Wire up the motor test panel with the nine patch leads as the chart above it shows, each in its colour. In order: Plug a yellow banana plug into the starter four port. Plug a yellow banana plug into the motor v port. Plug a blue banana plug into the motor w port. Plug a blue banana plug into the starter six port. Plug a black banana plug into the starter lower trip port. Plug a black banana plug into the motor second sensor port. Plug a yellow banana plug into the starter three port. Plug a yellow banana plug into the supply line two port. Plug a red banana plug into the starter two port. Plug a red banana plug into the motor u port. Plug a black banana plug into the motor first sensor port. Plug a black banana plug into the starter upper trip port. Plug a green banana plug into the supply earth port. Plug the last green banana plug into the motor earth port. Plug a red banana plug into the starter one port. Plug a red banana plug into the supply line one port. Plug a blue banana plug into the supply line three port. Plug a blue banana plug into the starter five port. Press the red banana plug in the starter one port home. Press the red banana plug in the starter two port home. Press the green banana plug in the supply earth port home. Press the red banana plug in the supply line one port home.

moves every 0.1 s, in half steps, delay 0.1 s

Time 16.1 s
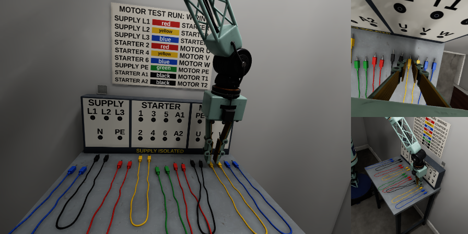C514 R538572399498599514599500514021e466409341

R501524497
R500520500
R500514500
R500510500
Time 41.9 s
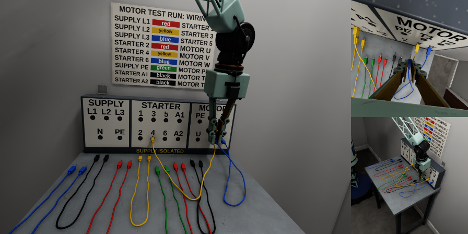C514 R533555403499599514598498522012e458397341

R386516501498512505500
R386516501498510505500
R386516501500510504500
R396516503499506503500
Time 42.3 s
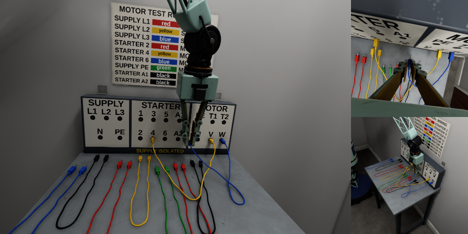C514 R510559403500599515599498513012e448387344

R406514503
R432510508
R456508514
R480504515
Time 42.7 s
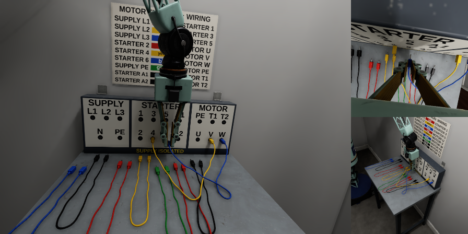C514 R495561405500599514599498512012e441382348

R492502512
R499500507
hold
hold
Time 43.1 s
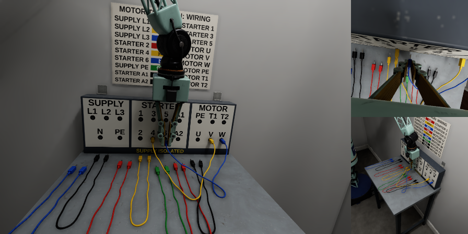C514 R494561406498599514599500512012e441383349

hold
R500500504496500500500
R499500509491500499500
R498502512491500499500
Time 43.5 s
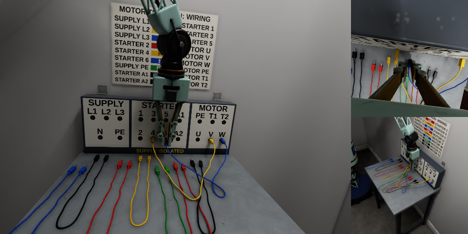C514 R494561407498599512599500512012e440384350

R498502512493500499500
R498500512
R497500514
R500500515
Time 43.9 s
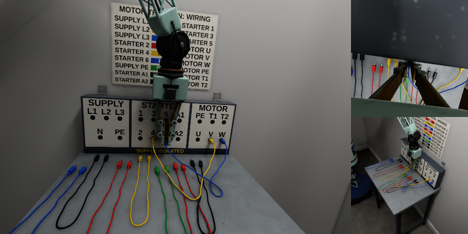C514 R493561409499600508599500512012e439385353

R498500516
R500500515
hold
hold
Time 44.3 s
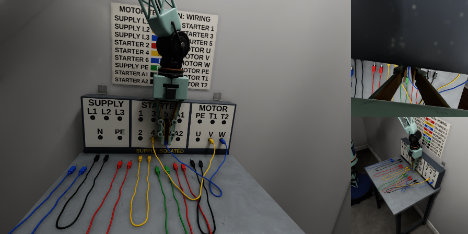C514 R493561410499600506599500512012e439386354

R502500504
R502500495
R502500488
R503498486
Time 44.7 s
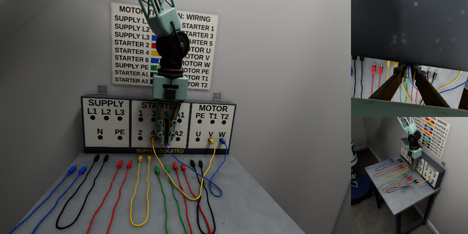C514 R493561409499600509599500512012e439385352

R501500487
R500500489
hold
hold
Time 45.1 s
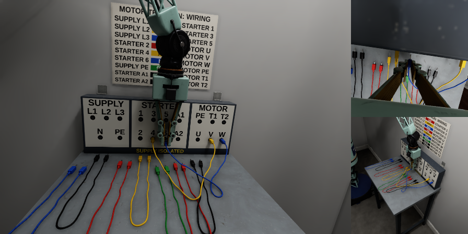C514 R494561407499600509599500512012e440384351

hold
hold
R500500500504500500500
R501500502509500501500
R500498506509502501500
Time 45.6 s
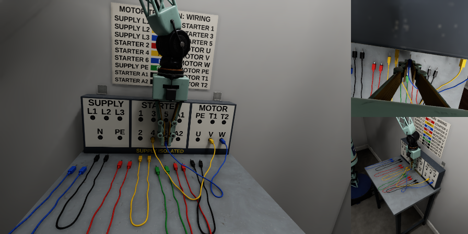C514 R494561407499599511599500512012e440384350

R500498511507502501500
R499500513
R499500513
R497500514
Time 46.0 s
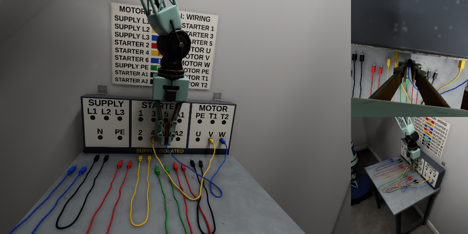C514 R494561409498599514599500512012e440384350

R497500514
hold
hold
hold
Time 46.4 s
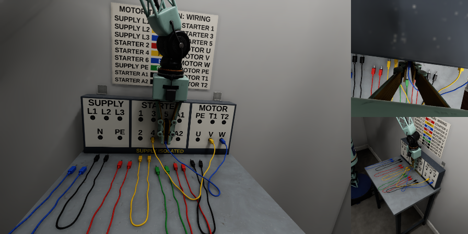C514 R493561411498599514599500512012e440385351

R500500506
R499500509
R499500513
R498500516502500499500
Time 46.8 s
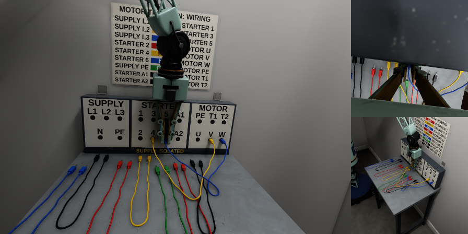C514 R493561412498599514599500512012e440385352

R498500516
R499500518
R500500511
R500500500
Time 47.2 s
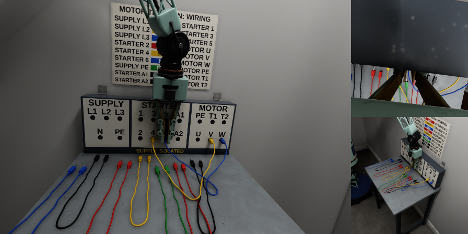C514 R493561414498599513599500512012e439385353

R500500496
hold
hold
R499498498498500501510
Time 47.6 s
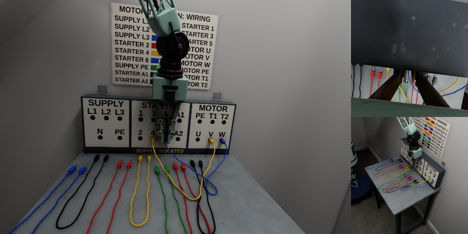C514 R493561414498599514599500512012e439385353

R499500498
hold
hold
hold
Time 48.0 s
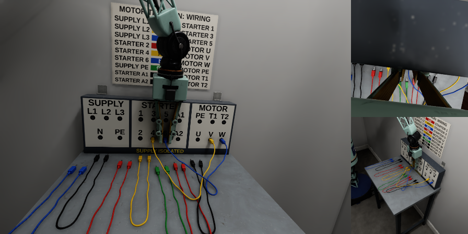C514 R493561413498599514599500512022e439385352

hold
R499490498
R500472496
R493458492
R477458490
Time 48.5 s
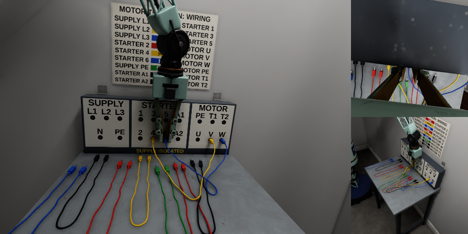C514 R493558413498599514599500512022e438382350

R449470486
R420486478500498500500
R401502473500496500500
R396512471
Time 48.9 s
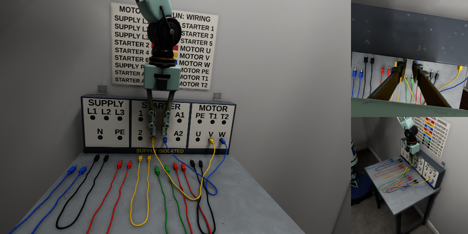C514 R481553409499599515599499512022e429373349

R396518471499496503500
R394526472497496503500
R396530471497496503500
R398538472
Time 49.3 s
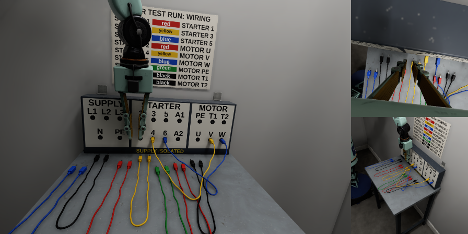C514 R459557403499599515599499515022e421368351

R410546474
R425554481
R447552487
R471542492
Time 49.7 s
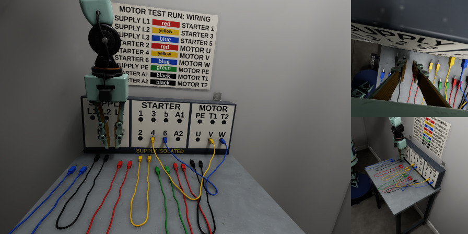C514 R442566399499599514599499515022e418372358

R487528494
R497518497
R500510500
hold
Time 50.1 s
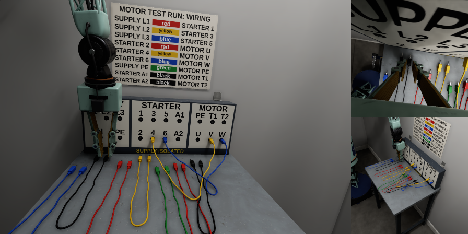C514 R439572398498599514599500515022e420375360

hold
hold
R500508500500502500500
R500518500500504500500
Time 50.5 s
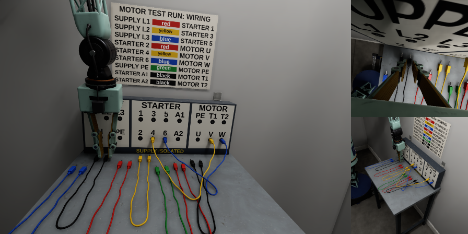C514 R439573398498599514599500515022e420375361

R500522500500504500500
R500520500
R500512500
R500508500
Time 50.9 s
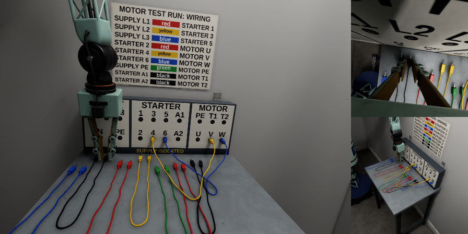C514 R439577398498599514599500513022e422379363

hold
R498502501
hold
R498502501500500500490
R500502500500500500490
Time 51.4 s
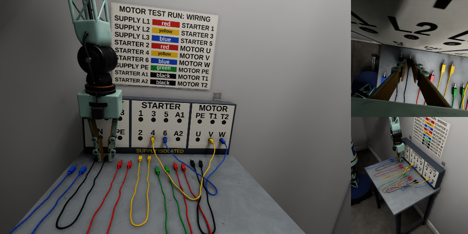C514 R439577398498599514599500513022e422379363

R500502500500500500490
R501500502500500500487
hold
hold
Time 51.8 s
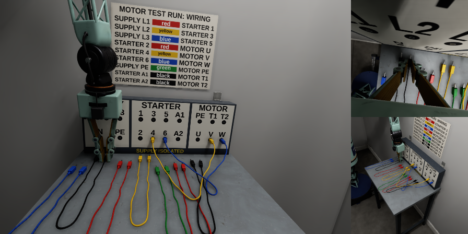C514 R439577398498599514599500513012e422379363

R500500500
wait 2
R502482499
R504462500
R513444501
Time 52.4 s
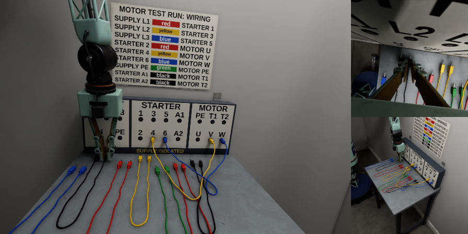C514 R439573398498599514599500513012e420376361

R525440503
R539438501
R562438503
R583446507
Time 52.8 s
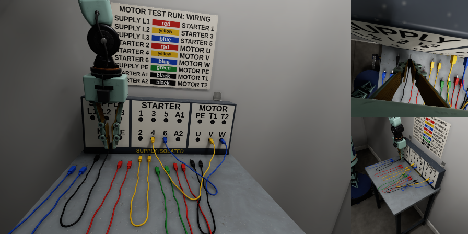C514 R450559399498599514599500513012e419368353

R597460510
R604474512500502500500
R606486511
R609494512
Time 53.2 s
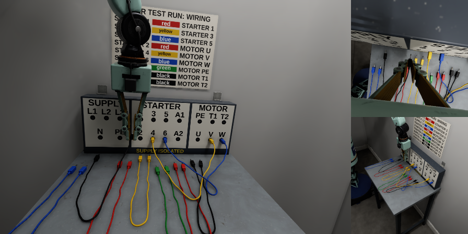C514 R468554401497599513599502513012e427369347

R606498511
R608500510
R606502511
R604506512
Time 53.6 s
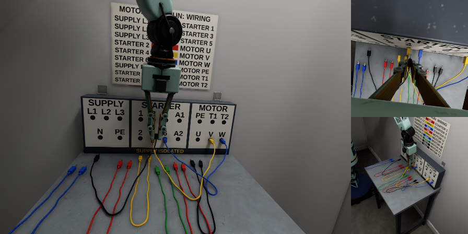C514 R490554403496599513599502513012e437377345

R598510512
R582516510
R552526507
R525530507502502495500
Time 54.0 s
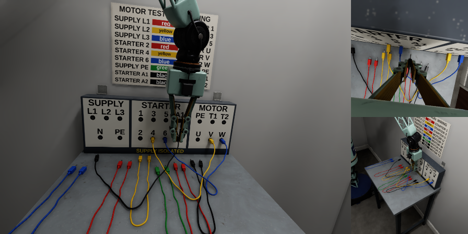C514 R507557404496599513599502513012e446386345

R507528512
R498520516
R495512515
R498506512
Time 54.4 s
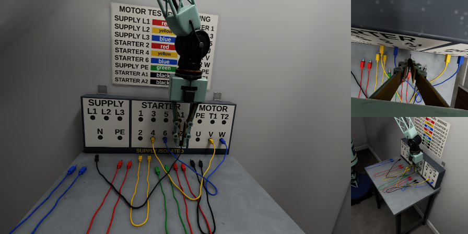C514 R508561407498599514599500512012e447389347

hold
hold
hold
R498500505496500500500
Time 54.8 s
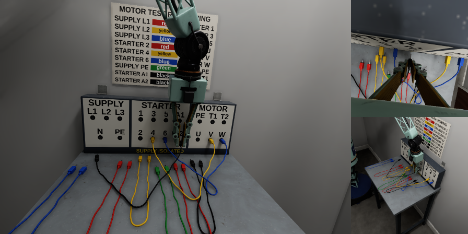C514 R508561408498599514599500512012e447389348

R497500508491500499500
R496502512
R499500513495500498500
R499500513
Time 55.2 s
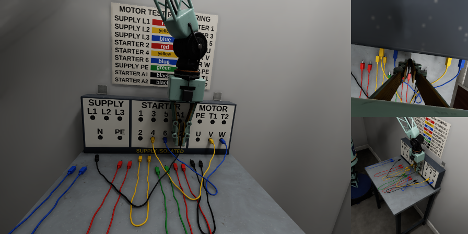C514 R507561410499600509599500512012e446391351

R499500513
R499500513
R498500516
R498500516
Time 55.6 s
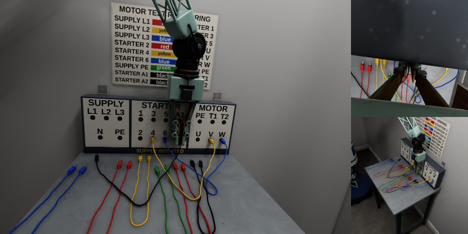C514 R507561411499600507599500512012e445392352

R500500515
hold
hold
R500500504
